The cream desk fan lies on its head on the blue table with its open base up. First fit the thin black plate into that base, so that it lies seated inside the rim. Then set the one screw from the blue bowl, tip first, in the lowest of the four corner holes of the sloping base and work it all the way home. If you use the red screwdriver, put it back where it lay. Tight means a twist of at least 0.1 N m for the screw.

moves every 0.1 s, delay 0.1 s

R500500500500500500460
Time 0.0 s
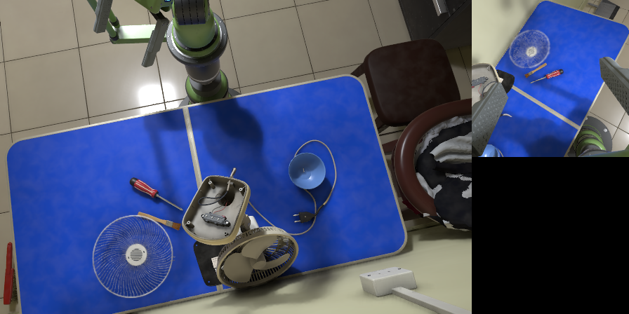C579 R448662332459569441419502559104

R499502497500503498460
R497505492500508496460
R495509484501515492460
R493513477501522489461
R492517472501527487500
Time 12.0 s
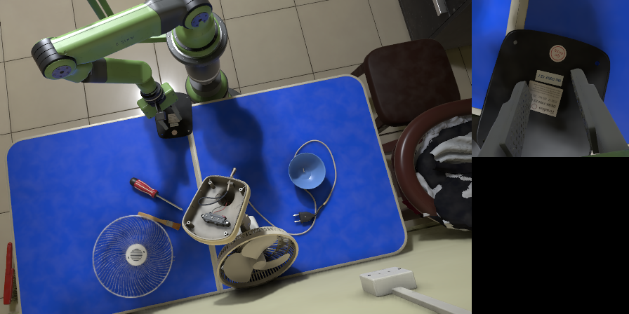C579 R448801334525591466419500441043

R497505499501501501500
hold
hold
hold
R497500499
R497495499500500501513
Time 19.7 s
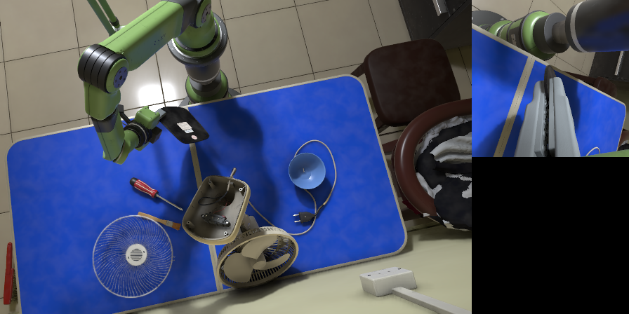C579 R448764333527572563540432561002

R507477472499477505500
R507476472499477505500
R507476472499477506500
R508476472499477506500
R508476472499477506500
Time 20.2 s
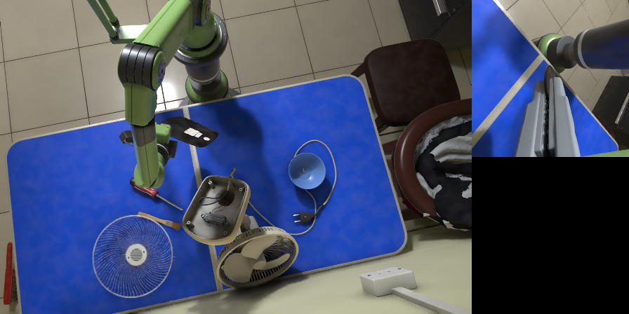C579 R451753320495575566520436574002

R509476471499477506500
R509476471499477506500
R510476471499477506500
R510476471499477506500
R511476470499477506500
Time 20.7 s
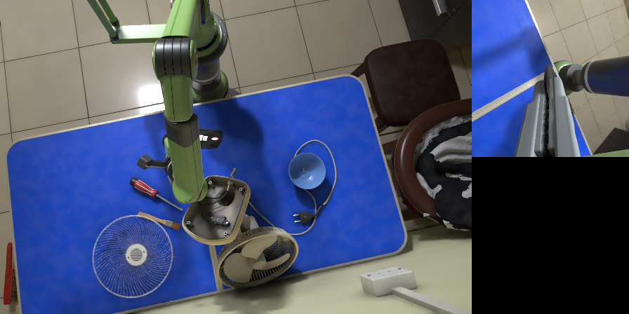C579 R456741306463574557496438578002

R512476470499478506500
R513476469498478506500
R514477468498478506500
R515477466498477506500
R516477465499477507500
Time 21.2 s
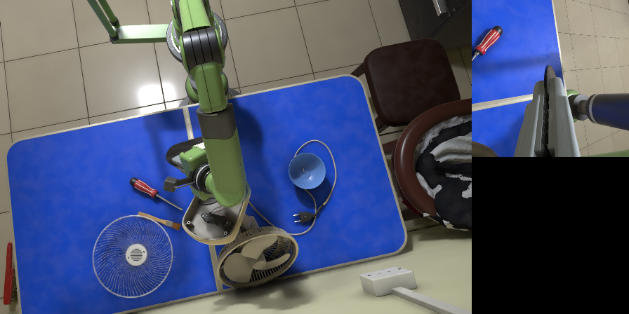C579 R462729291438570536474438574002

R517477464499477507500
R519479462499478507500
R521480460499477507500
R523482458499477507500
R524485457498478507500
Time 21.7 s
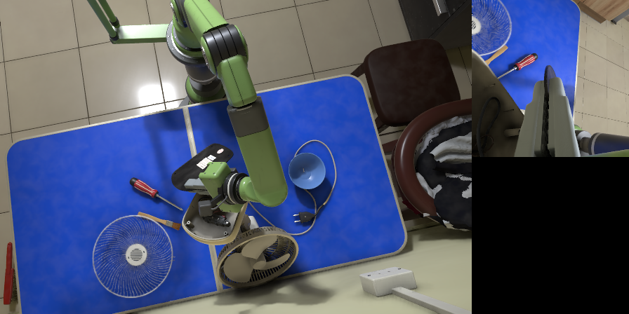C579 R471719273422562507454436562002

R525487456498479507500
R522491462498482506500
R518494471499486505500
R509498484
R504500493500497501500
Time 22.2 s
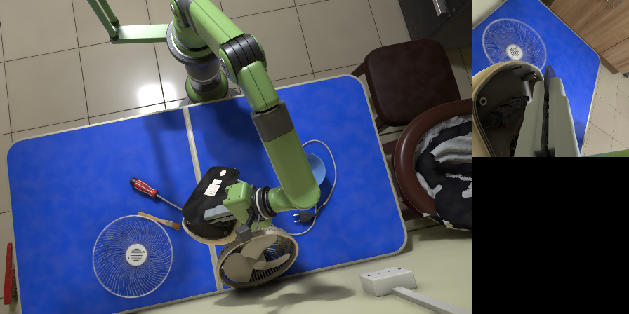C579 R482713255418554480444432547002

R500500499
hold
hold
hold
R501502499498498501500
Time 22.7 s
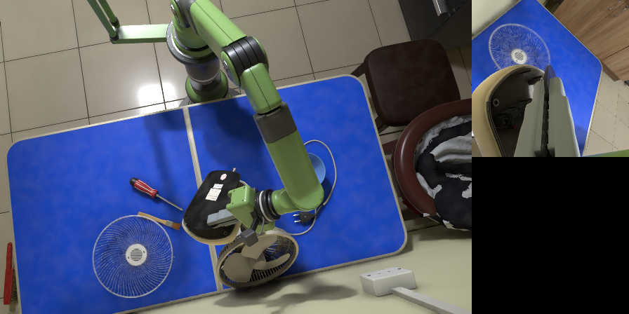C579 R483713253418553478443431545002

R501505497497497501500
R502508495497496502500
R501509495497496502500
R501509497
R500507498
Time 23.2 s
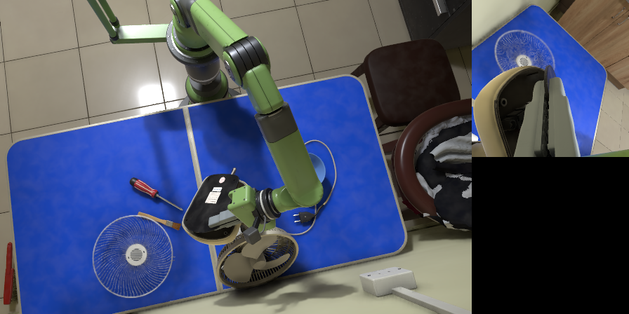C579 R483716252418550471443432545002

R500504499
R500503499500500500516
hold
hold
hold
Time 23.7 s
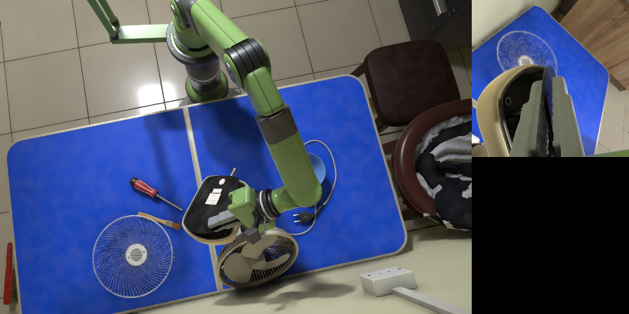C579 R483718251418549471443432546014

hold
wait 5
R501501500500500497500
R502502501500501493500
R503503501501501489500
R504504502502501486500
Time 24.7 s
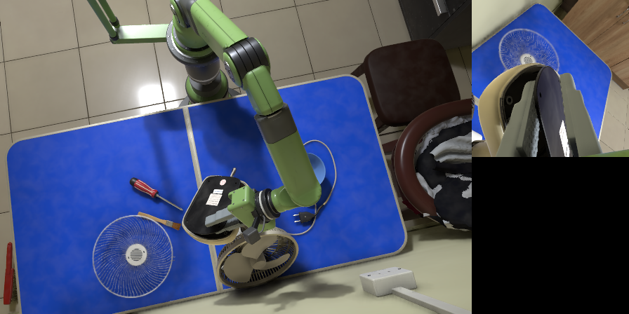C579 R484718251420552471440434546022

R506504501502501484500
R506504502502501484500
R507503501502501484500
R507503501503500484500
R508501501503499483500
